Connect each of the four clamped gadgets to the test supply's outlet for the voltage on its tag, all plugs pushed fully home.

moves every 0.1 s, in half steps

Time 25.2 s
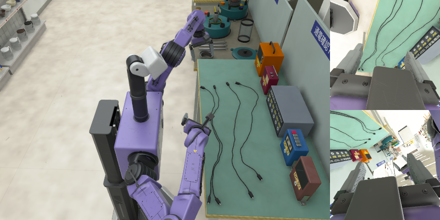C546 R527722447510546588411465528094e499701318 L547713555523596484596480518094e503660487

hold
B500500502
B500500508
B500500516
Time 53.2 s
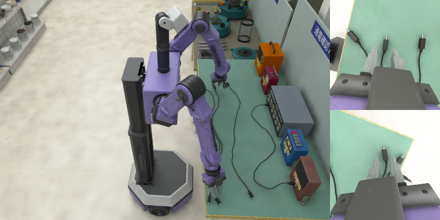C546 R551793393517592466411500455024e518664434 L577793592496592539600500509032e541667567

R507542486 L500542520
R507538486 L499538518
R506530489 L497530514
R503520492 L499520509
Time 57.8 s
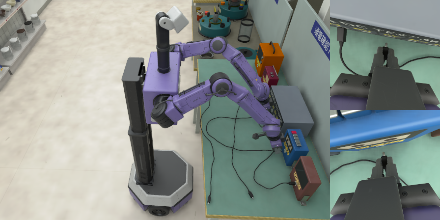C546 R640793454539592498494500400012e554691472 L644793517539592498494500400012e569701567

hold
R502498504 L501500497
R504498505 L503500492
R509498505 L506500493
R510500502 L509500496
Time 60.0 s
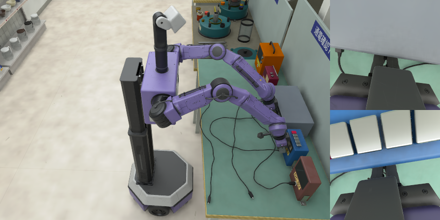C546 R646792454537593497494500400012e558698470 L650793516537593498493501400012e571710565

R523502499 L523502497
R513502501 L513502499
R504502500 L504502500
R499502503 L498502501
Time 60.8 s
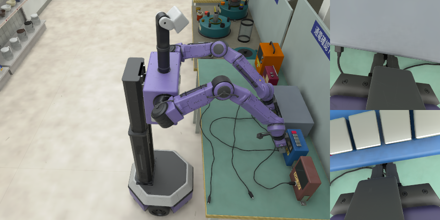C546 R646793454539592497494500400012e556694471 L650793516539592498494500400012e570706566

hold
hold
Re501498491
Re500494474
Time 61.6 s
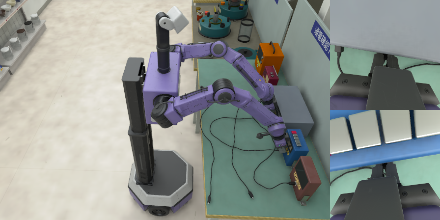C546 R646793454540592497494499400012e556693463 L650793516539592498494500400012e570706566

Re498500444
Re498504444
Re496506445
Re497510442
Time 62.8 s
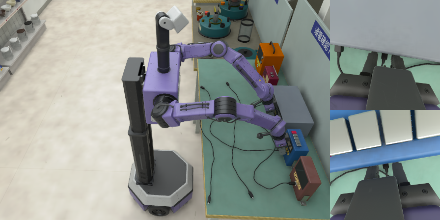C546 R646793454539592497494500400032e555697441 L650793516539592498494500400032e570706566

R487488501 L479478502e495474515
R474476500 L462460512500496500500e486446523
R464466498 L445448523500492500500
R450458491499508498500 L434448543500476500500
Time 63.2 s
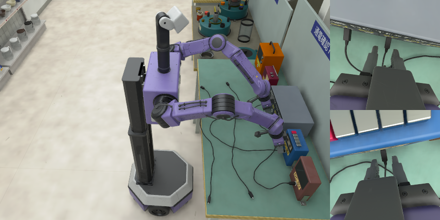C546 R641788454539592497493500400032e552692440 L643786518540592499497500400032e568697569

R440456482499516498500 L433458563500458500500
R434464472497528499500 L442476579501444502500
R435474460497538499500 L453492588503438501500
R439488450497544497500 L460502591503438501500
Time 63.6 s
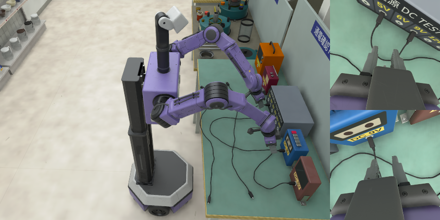C546 R630782448539591489476499403032e545680443 L632782532538592512529500404032e560684569

R443498442497546497500 L465508591502436499500e474470489
R444506439497546497500 L465508591502436499500
R446508438497546497500 L464510589502436499500
R447510438497546497500 L463510587503438501500
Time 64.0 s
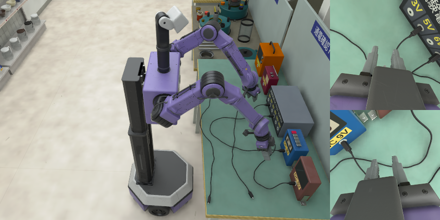C546 R620783437537590477449498414032e541674452 L626784548531591526563500423032e555679567

R447510438497544497500 L463510587503438501500
R446512440497544497500 L463508587502436499500e492492501
R446512440497546497500 L463508587502436499500
R446510440496546495500e503502533 L461508586502438499500
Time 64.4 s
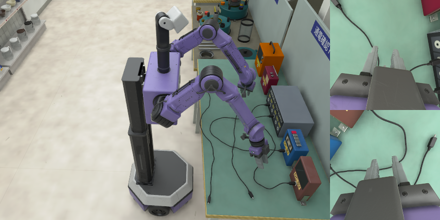C546 R611785426530589466427499431032e541673460 L619785563519591537588501453032e553677567

R446510438497546497500e505504522 L461510586502438499500
R444510439497544497500e507506517 L462510584502438499500
R444512439497546497500e509508516 L461510582502438499500
R447512442497542497500e510510513 L461508582500438500500
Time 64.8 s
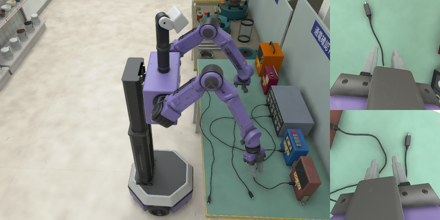C546 R601787415522588457411499454032e542674463 L611787578504591542599500490032e553676568

R449510446497540497500e510510509 L462508584500440500500
R455508450497530497500e507508501 L464508583500448500500
R458508457497522499500 L464510578503458501500
R468508466498512501500 L469508565503472501500
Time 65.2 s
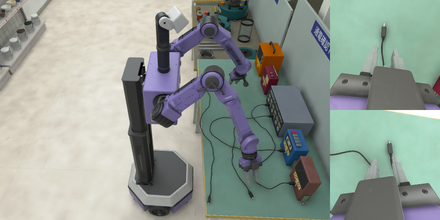C546 R593789406515587452404500471032e543675463 L605789592491591541598500521032e554676573

R476504475 L477506549
R487502486 L488502529500496500500
hold
L499500503500500500500
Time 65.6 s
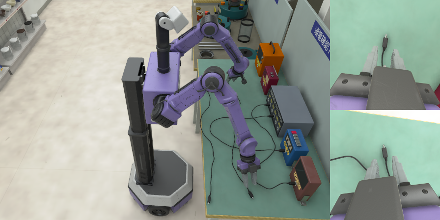C546 R591789404514587452404500472032e544675463 L602789597490591541597500525032e554675575

L500500500
hold
hold
R501504497 L499504503
R502510495 L498510505
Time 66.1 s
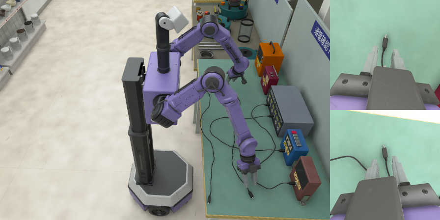C546 R591790403514587452404500472032e544676463 L602790598489591541597500525032e554676575

R502520488 L498520510500498500500
R505528485 L497530512500496500500
R505536481499502498500 L495538515
R506540478 L494542518500496500500
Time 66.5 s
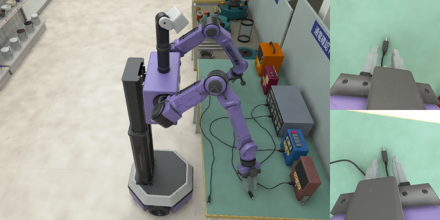C546 R592795401514586452404500473032e547679461 L602795600489591541596500526032e556678575

R505536481 L496538517
R504530483 L497532514
R503520488 L498522510
R501512493 L499512507e508506508
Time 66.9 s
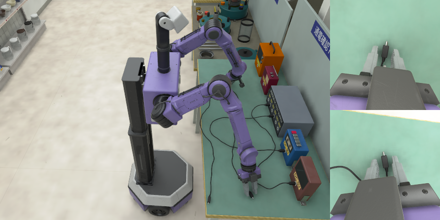C546 R593800398514586451404500473032e551684460 L601801602488591541596500527032e559682575

R501506497 L497506503
hold
hold
hold
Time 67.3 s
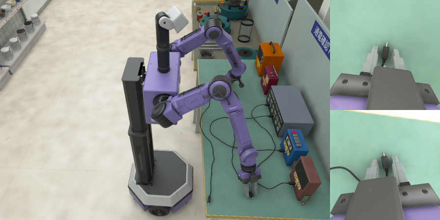C546 R593801398514586451404500473032e552685460 L601801602488591541596500527032e560682576

R500500500502500499468 L500498500500500500468
hold
hold
L500500500
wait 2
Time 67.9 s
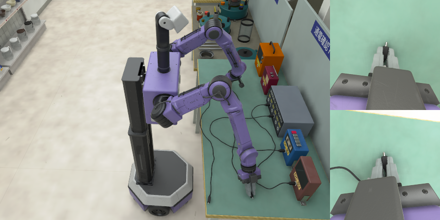C546 R593801398514587452404501473012e551685459 L601801602488591541596500527012e560682576

R503490507 L504490500
R508476518 L508478499500502500500
R514456538498496501500 L514466498500512500500
R522442558498492501500 L518460497500524500500
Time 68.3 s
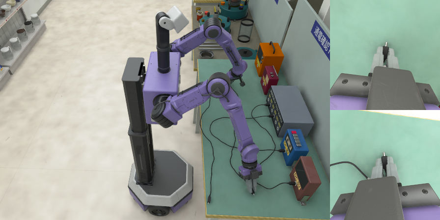C546 R595796402515586452404501472012e550682461 L603797602490591541597500523012e559680576

R532436584501482502500 L524460496500538500500
R541440606501474502500e455454537 L529462496500548500500
R545458622501466502500 L533468495500556500500
R549476631500462500500 L536472493500558500500e481478521
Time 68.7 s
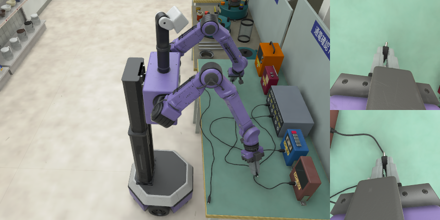C546 R601786421522586455410500456012e542675468 L608790601502591542600500494012e554676577

R549492636500458500500 L540478492500560500500e485482526
R550500637502458499500 L542482491499560498500e488486529
R548502638502458499500e492498523 L544486490499560498500
R547502636503458501500e497498499 L545488489499558498500
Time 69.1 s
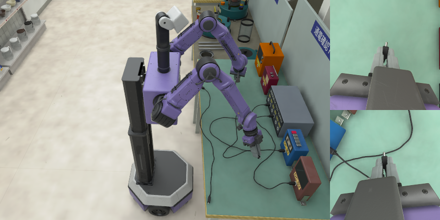C546 R609786445532586462424500435012e539674477 L615787600518591538591500458012e552673582

R547502636502456499500e505500485 L545492488500558500500
R549502636500456500500e512506486 L547494487502558499500
R548502638500458500500e516512491 L547498487500560500500
R547502641500458500500e522520491 L545500488500560500500
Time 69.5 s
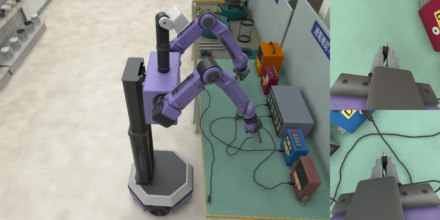C546 R618786470541587471444499417012e541675475 L624786598530591530569500428012e552673589

R547502641502458499500 L545504488500560500500
R546502639502458499500 L542504486499558498500
R545502637502456499500e531536506 L544504486499558498500
R546502639502456499500e537544495 L542504486500558500500
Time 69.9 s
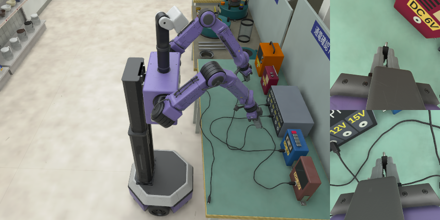C546 R625787495547587483468499405012e545680476 L632787595539591517539500408012e553676599

R546502639502458499500e540552496 L542506486500560500500
R548504638500462500500e540562511 L542510486500560500500
R557512630500468500500e546582517 L550512485500556500500
R567520617500476500500e550604520 L555516487500548500500
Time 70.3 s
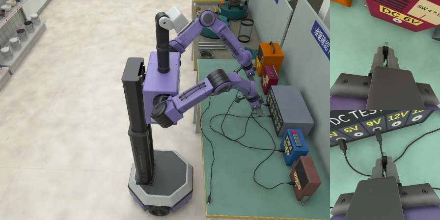C546 R634788520549587494489499401012e553691477 L640789593542591502504500400012e555685614

R567526580502486499500e543604514 L555520492499532498500
R560528544e532594508 L547520493499516498500
R540522513 L533514495
R524514501 L517506495
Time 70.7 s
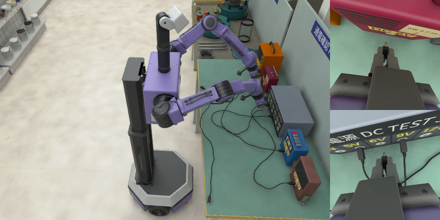C546 R644792528549587497494500400012e559708479 L648792592542591497494500400012e559695618

R510506498 L507502497
hold
L500500500
hold
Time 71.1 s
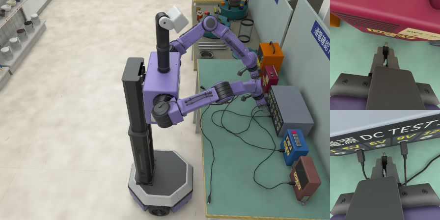C546 R645793528550587497494500400012e560709480 L648793592543590497494500400012e560696617

hold
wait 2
R502500504 L501498497
R505500507 L503498492
R507500506 L508498492
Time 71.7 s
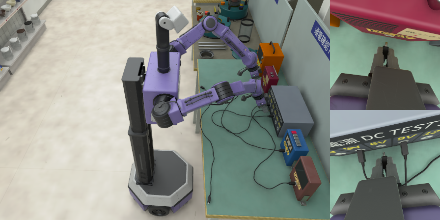C546 R645793528550587497494500400012e560710480 L649792592543590497494500400012e560695617

R510500502 L511500495
R514498498 L514500498
R517500499 L514500498
R519500498 L519500498
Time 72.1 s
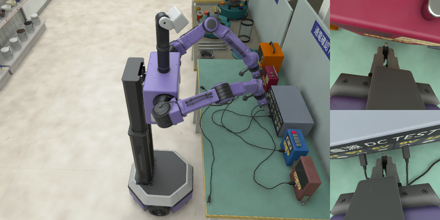C546 R647792529550587497494500400012e560713481 L651792591543590497494500400012e561697616

R521500498 L521500498
R523498497 L523500497
R527500497 L523500497500500500500
R529502496 L528500499
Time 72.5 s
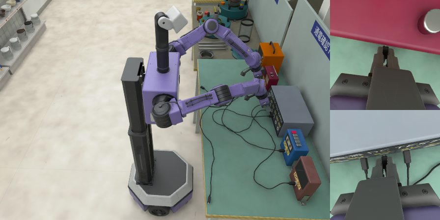C546 R650792529549587497494500400012e560717482 L653792591542591497494500400012e563700615

R529502496 L530500498
R524502496
hold
L523500497
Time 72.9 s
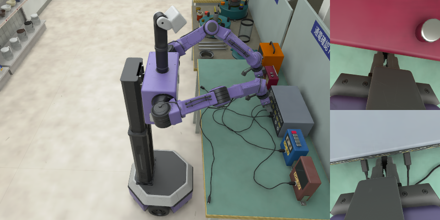C546 R650792529548588497494499400012e560720484 L654792591541591498493500400012e564701614

hold
hold
R528502495 L527500497
R531502496 L531500496
R533502495
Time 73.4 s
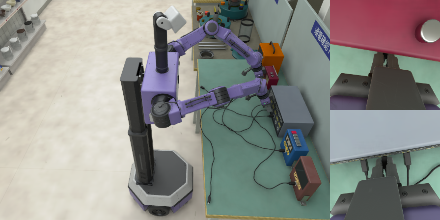C546 R650792529548588496494499400012e560721484 L654792591540592498493501400012e564702614

R531502496 L529500496
R523502497 L521500498
R512502497 L512500497
R506502498 L504500498
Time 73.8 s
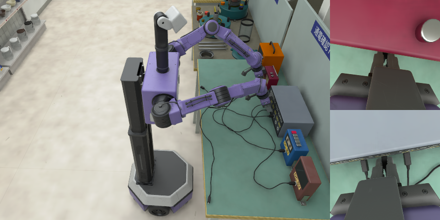C546 R650792529548587497494500400012e560719483 L654792591541591498494500400012e564701614

R499502498 L498500501
R497502499 L497500499
hold
hold
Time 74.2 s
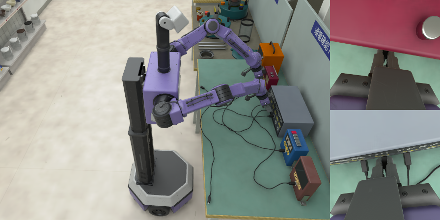C546 R650792529550586497494500400012e560716482 L654792591542591497494500400012e563699614

hold
R499502498500500500520 L499498498500500500520
R501502497 L500498500
hold
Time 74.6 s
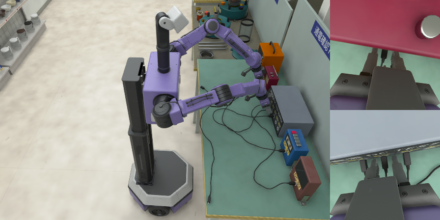C546 R650793528550586497494500400032e560716482 L654792590543590498494500400032e563699614

R500498500
R490490502 L492492501e492496512
R477478501 L481482502
R456458495e491428473 L461466501500498500500
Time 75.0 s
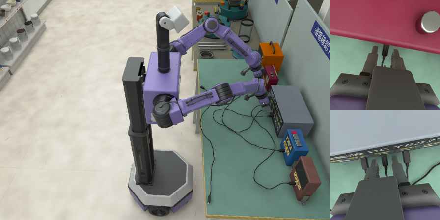C546 R648791529550586497494500400032e560713481 L652791591542591497494500400032e561698616

R435446484501504502500e482406464 L444454502500492500500
R415444458501512502500e470388456 L427452503500478500500
R403454430501522502500e458382457 L421458503500462500500
R403476404501532502500e451392462 L422472505499448503500
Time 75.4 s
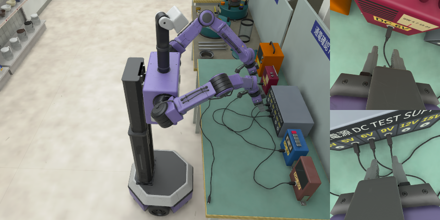C546 R634782521550586493486501401032e555694474 L640783591543590504509500400032e554686616

R410492391501542502500e451412473 L429482506499442503500
R416506384501548502500e453430481 L431494507499440503500
R416508384501550502500e455440486 L431502507501440502500
R416508384500550504500 L431506507500438500500
